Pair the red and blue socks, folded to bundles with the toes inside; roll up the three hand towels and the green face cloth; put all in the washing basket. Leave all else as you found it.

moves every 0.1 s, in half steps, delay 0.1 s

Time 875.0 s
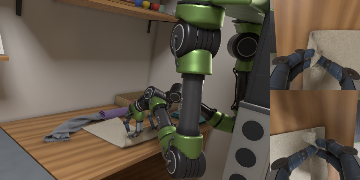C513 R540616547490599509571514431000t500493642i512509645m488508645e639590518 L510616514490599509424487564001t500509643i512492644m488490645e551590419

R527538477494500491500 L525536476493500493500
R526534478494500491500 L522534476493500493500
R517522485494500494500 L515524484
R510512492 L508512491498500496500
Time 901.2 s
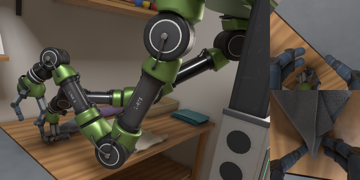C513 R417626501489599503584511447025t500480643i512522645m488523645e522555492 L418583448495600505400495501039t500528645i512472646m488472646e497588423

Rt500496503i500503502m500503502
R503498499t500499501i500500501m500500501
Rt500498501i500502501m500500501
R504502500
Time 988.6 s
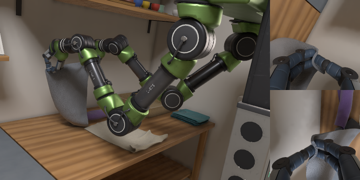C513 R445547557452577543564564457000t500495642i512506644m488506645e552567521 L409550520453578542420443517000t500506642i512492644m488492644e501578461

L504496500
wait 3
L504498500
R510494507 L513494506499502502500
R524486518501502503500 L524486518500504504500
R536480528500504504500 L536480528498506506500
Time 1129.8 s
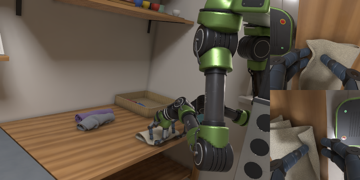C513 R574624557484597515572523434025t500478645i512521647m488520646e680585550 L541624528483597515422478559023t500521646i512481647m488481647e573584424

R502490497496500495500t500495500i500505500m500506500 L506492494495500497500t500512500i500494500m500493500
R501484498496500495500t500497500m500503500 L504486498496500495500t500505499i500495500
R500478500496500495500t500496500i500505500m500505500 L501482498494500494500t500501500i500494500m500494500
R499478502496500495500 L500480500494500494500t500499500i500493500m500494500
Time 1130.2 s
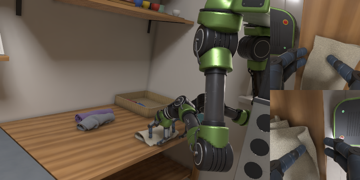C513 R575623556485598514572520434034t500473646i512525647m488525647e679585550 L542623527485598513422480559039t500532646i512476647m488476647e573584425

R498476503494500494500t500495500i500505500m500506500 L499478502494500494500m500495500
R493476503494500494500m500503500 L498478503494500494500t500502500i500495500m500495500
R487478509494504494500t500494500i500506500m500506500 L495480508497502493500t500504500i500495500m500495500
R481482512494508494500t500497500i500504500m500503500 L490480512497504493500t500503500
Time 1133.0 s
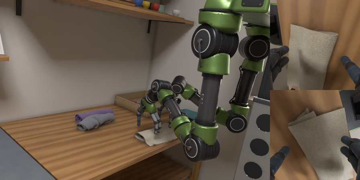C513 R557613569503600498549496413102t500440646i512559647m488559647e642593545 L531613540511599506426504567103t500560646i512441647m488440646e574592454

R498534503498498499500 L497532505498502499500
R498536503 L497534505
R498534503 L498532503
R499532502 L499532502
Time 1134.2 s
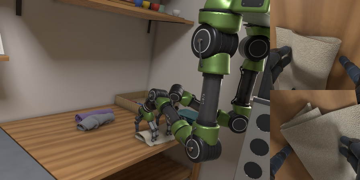C513 R556625570504600497550495414095t500444646i512556647m488555647e645593544 L530625541511599506426505567096t500557646i512444647m488445647e575592452

R501498498498500499500t500504500i500497500m500496500 Lt500496500i500505500m500504500
Rt500504500i500493500m500496500 Lt500496500m500504500
Rt500504500i500496500m500496500 Lt500496500i500505500m500504500
Rt500504500i500493500m500495500 Lt500496500i500505500m500504500
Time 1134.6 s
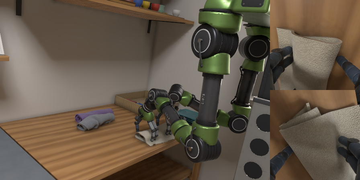C513 R556625570504600496550495414086t500448646i512553647m488552647e644593544 L530625541512599505426506567086t500552646i512449647m488449647e574592453

Rt500504500i500496500m500495500 Lt500496500i500505500m500504500
Rt500504500i500493500m500495500 Lt500496500i500505500m500505500
Rt500504500i500496500m500495500 L502498501t500495500i500505500m500505500
Rt500504500i500496500m500495500 Li500505500m500505500
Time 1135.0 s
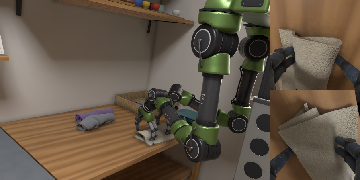C513 R556625570504600496550494414076t500453646i512546647m488547647e644593544 L530625541512599505426506567076t500547646i512454647m488454647e574592453

Rt500505500i500496500m500495500 Lt500495500i500505500m500505500
Rt500505500i500496500m500491500 Lt500495500i500505500m500505500
Rt500505500i500495500m500495500 Lt500495500i500505500m500505500
Rt500505500i500495500m500495500 L501500498498502499500t500495500i500505500m500505500
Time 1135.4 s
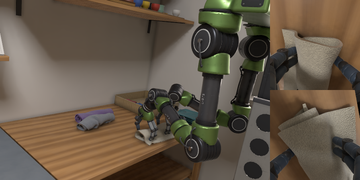C513 R556625570504600496550494414066t500458646i512541647m488542647e644593544 L530625541512599505426506567065t500542646i512459647m488459647e574592453

R501500498498500499500t500505500i500495500m500495500 Lt500495500i500505500m500505500
Rt500505500i500495500 Lt500495500i500505500m500505500
Rt500505500i500495500m500495500 Lt500495500i500505500m500505500
Rt500501500i500499500m500499500 Lt500496499i500503499m500503499
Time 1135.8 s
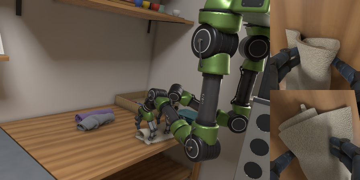C513 R556625570505600496550494414057t500463646i512537647m488537647e644593544 L530625541513599504427507568056t500537646i512464647m488464647e574592453

Rt500505499i500496499m500496499 Lt500493498i500506499m500506499
Rt500508498i500493498m500493499 Lt500490498i500508499m500508499
Rt500510498i500492499m500492499
Ri500494499
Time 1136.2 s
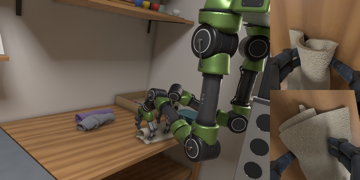C513 R556625570505600495550493414049t500467645i512533647m488534646e644593544 L530625541513599504427507568045t500531645i512469646m488469646e574592453

Rm500496500 Lt500498500i500503500m500503500
Rt500501500i500498500m500497500
Rt500500501 Lt500500501i500501500m500501500
Rt500502500i500497500m500497500 Lt500497500i500503500m500503500
R502498501t500506499i500495499m500494499 Lt500495499i500505499m500505499
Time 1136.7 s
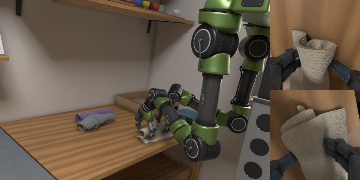C513 R556625570505600495550493414034t500475644i512525646m488527646e644593544 L530625541513599504427507568034t500526644i512474646m488474646e574592453

Ri500495499 L501498498501498498500t500493499i500506499m500506499
Rt500506499i500495499m500494499 Lt500494499i500506499m500506499
Rt500505499m500495499 Lt500494499
Ri500496500 Lt500495499i500505499m500506499
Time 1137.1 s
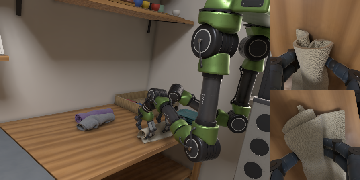C513 R556625570505600495550493414023t500481643i512521645m488522645e644593544 L530625541513599504426507567025t500521644i512479645m488478646e574592453

R503500499500502500500t500504500i500496500m500495500 Lt500495499
Ri500496500 Li500505499
Rt500503500i500496500 Lt500495499m500505499
R502498501t500504499i500495499m500495499
Rm500494499 L501500498m500505499
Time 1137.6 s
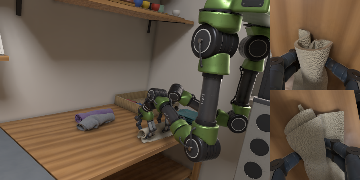C513 R556625570505600495549493413018t500484644i512518646m488520646e644593544 L530625541513599504426507567020t500518644i512481645m488480646e574592453

R500496500t500504499i500495499 L501498498
R500490500t500504499 L501490498i500504500m500506499
R500480500502500501500 L501480498
R502470501t500504499i500495499m500494499 L500472500502500501500t500496499
R502464501t500504499 L500466500t500495499i500504499m500505499
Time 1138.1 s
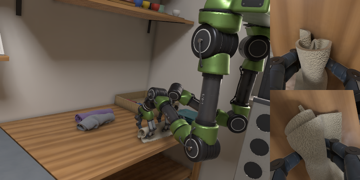C513 R556624570505600495549494413015t500485643i512517646m488519646e643593544 L530624541513599504426507567019t500518644i512482646m488481646e574592454

R500462500502500501500m500494498 L499462502i500504499
R499462502t500505499 L499460502502500501500m500505499
R498458506503500502500i500495498 L497456505t500495499i500505499
R498448511503500502500 L496448510502498504500t500494499
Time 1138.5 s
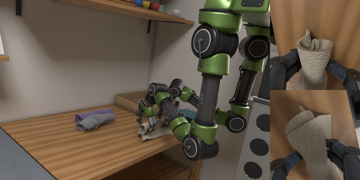C513 R556618570504600496549495413014t500485644i512516646m488518646e641593545 L530618541513599505426506567018t500517644i512483646m488482646e573592455

R497440517504500505500 L495442516504498505500m500506498
R495436518m500494498 L495436518t500494498i500505499
R497448517503500502500 L497446517502500504500t500494498
R498468511
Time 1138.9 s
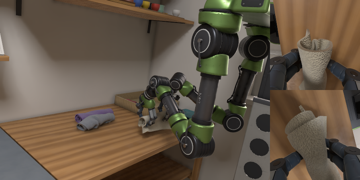C513 R555609573502600498549497413014t500486644i512516646m488518646e637592545 L529610544511599507426503567017t500517645i512483646m488482646e570592460

L501486503
hold
hold
R503498499
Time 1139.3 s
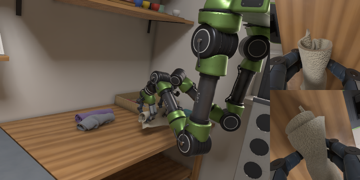C513 R554604575502600499549498413014t500486644i512516646m488518646e635592546 L528604545510599508426502567016t500517644i512484646m488482646e569593463

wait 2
B500498500
B500489500
B501474500
R507500504499500502500 B501460501
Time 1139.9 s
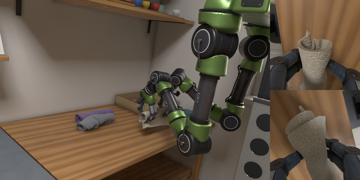C513 R555604575502600499549499413014t500486644i512516646m488518646e636592547 L529604546510599508426502567016t500517644i512484646m488482646e570593464

B501452501
B501452500
B501460500
B501475501
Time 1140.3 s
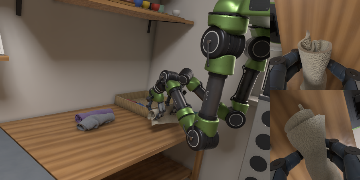C513 R569604591501600499549498413014t500486644i512516646m488518646e649592562 L543604562509599507426502567016t500517644i512484646m488482646e583593479

hold
hold
hold
hold
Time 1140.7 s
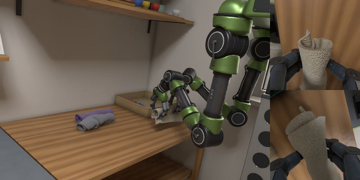C513 R572604596501600499550498413014t500486644i512516646m488518646e652592567 L546604566509599507426502567016t500517644i512484646m488482646e587593483

hold
L505498503500500500500
hold
hold
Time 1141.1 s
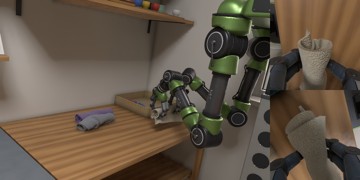C513 R572604595501600499550498413014t500486644i512516646m488518646e653592567 L546604566510599508425502567016t500517644i512484646m488482646e587593483

hold
hold
hold
hold
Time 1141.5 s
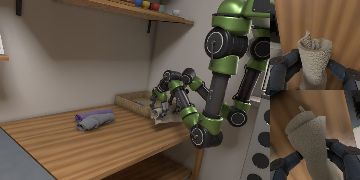C513 R572604595501600499550498413014t500486644i512516646m488518646e653592567 L546604566510599508425502567016t500517644i512484646m488482646e587593483

R503488525502500501500 L503488525502500501500
R503476552502502504500 L503476552502500504500
R503466570504502505500 L503466570504500505500
R504464576504502505500 L504464576504500505500
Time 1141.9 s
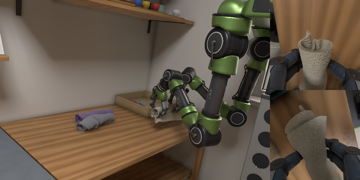C513 R572603598501600500549499413014t500486644i512516646m488518646e652592567 L546603569509599509425501567016t500517644i512484646m488482646e585592487

R506464577504502505500 L506464577504500505500
R507464575504502505500 L506464577504500505500
R507464575505502503500 L504464576504500505500
R504464576505502503500 L504464576504500505500
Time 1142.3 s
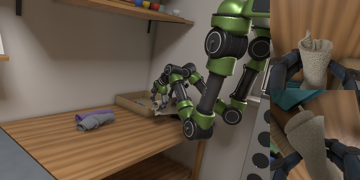C513 R572597612498600501548502412014t500486644i512516646m488517646e648591570 L546597583506599511425498567016t500517644i512484646m488483646e581591499

R503466578505502503500 L502464575504500505500
R503468578504502505500 L501468577504500505500t500493498
R501474581506502506500 L501474581507500504500
R500480585 L499480584508500503500m500506499
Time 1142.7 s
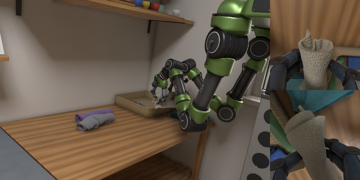C513 R573591626496600503547505412014t500485644i512516646m488517646e642590575 L547591596504599512425495566016t500517645i512484646m488483646e578588512

R498486589506502506500 L496484588508498503500
R497490591i500495499 L495488589508498503500i500505498
R495490589504502505500 L495490589508498503500m500506498
R495490589505502503500 L494492588508500503500
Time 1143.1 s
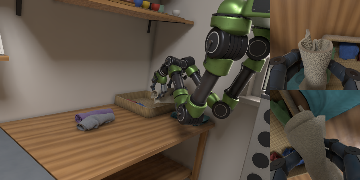C513 R572588639493600505546508412014t500485644i512516646m488517646e638588582 L546588610502599515425491566016t500517645i512484646m488483646e577583523

R495490589507502504500t500506498 L494492588508500503500i500505499
R495490589506502506500 L494492588508500503500
R495490589506504506500 L494490591508498503500
R495492589506502506500 L493490590507498504500
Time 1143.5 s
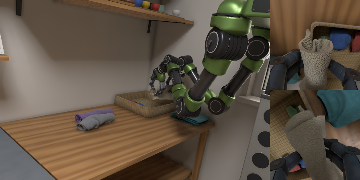C513 R571587657491599508545511411014t500485644i512515646m488517646e635585590 L545587628501598519425488565016t500517645i512485646m488484646e575578533

R493492590506502506500t500505499 L491492589508498503500
R488494590506502506500m500495499 L486496586508500503500
R479498586506502506500t500505498 L478500583510500504500
R469504580507502507500t500505498 L466504580508498505500i500504499
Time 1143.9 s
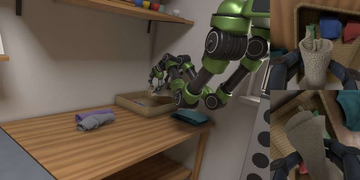C513 R570586673488599510543515411014t500485645i512515646m488517646e632582598 L543586644499597523425485564016t500517645i512485646m488484646e574570543

R459506576507500507500t500504498i500496499 L458508578510498506500
R453510574509500508500t500504499i500497499m500496499 L453512574510498506500
R452516572509500508500t500504499 L452518569510498506500t500493498
R453524567509500508500t500504499 L452526564510498506500
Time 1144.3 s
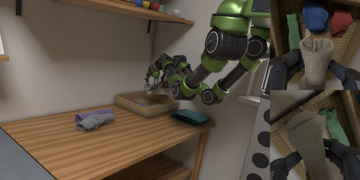C513 R563588688484598514543519412014t500485645i512515646m488517646e628577605 L537587659496596527425480563015t500517645i512485646m488484646e571561552

R457540556507500507500 L458540551508498505500m500505499
R461554546506500506500t500504499i500498500 L466556538508498505500
R466570535506502506500t500503499m500497500 L473572523t500494498
R468572527 L479576515506500506500
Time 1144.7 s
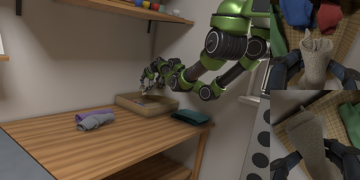C513 R556593698481597517542524412015t500484645i512515646m488517646e625573610 L530592669493595530425475561015t500517645i512485646m488484646e568553558

R479554515505500503500 L486556508t500495498i500503500m500504499
R490528505t500503499m500497499 L493528500503500502500
Rt500502499i500499499 Lm500503499
Ri500499500 Lt500495498i500503499
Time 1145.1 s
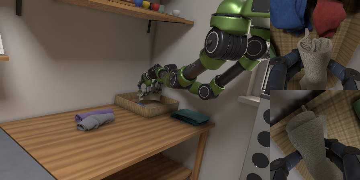C513 R551604703479596519541526413016t500484645i512516646m488518647e624572611 L527604672491594532425472560016t500517645i512484646m488484646e567550559

Rt500501500m500498500 Lt500496499
Rt500503499m500497499 Li500502499
Rt500504499i500497499
Rt500504499
Rt500503499i500498499 L500498496m500503499
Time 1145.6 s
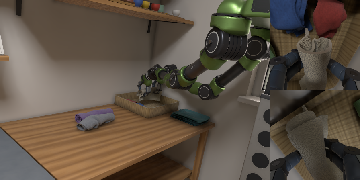C513 R551604703479596520541527413016t500484645i512516646m488518647e624572610 L527604672491594533425472560017t500518646i512484646m488484646e567551559

hold
Rm500498500
hold
Rm500497499 Lt500495498i500503499
R493504503t500506498i500495499m500494498 L499502497502500501500t500492497i500506498m500506498
R484510511501502503500t500509497i500493498m500492497 L498508496t500491497m500507498
R478516517502502504500 L498514496503498502500
R477518518 L498516496
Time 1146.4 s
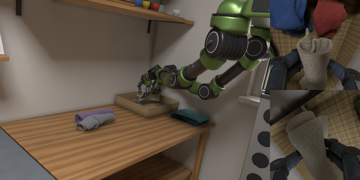C513 R550605704478596520541527413014t500485645i512515646m488517646e623571611 L527605672490594533426471560015t500517645i512485646m488484646e567551559

R484520514m500493498 L498516496
R490518508502500501500 L498516496
R495516504 L499514494
R500516500 L500514493
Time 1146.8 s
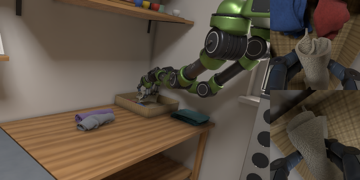C513 R546609706477595520540528413013t500485645i512515646m488517646e621569613 L526608673489593534425470559015t500517645i512485646m488485646e567550559

R509514494 L503512492
R517510487 L504512490
R525506480 L504512490
R527502477 L505510489498502499500
